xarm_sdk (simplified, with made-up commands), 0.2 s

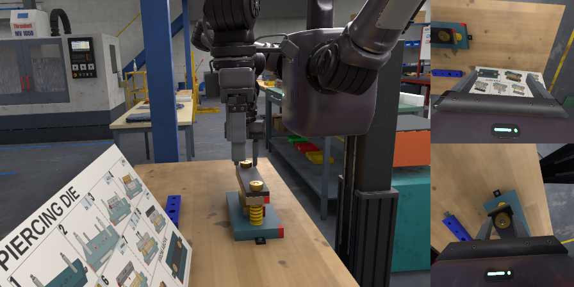R 265 13 136, 0 0 -100, -94 33 0, 44. L 338 408 296, 0 -1 -100, 3 100 -1, 110. Base. Camera 395 928 431, -5 -97 -25, -100 6 -4
right.set_servo_cartesian([264.6, 12.6, 136.1, 179.9, -0.2, -109.3])
right.set_gripper_position(339)
left.set_servo_cartesian([337.6, 407.8, 296.4, -179.7, 0.2, 178.0])
left.set_gripper_position(850)
base.move(0.0, 0.0, 0.0)

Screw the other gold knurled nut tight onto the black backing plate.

right.set_servo_cartesian([263.8, 13.0, 139.6, 179.9, -0.2, -109.3])
left.set_servo_cartesian([337.5, 407.8, 296.5, -179.6, 0.3, 178.0])
base.move(0.1, -0.1, 0.0)
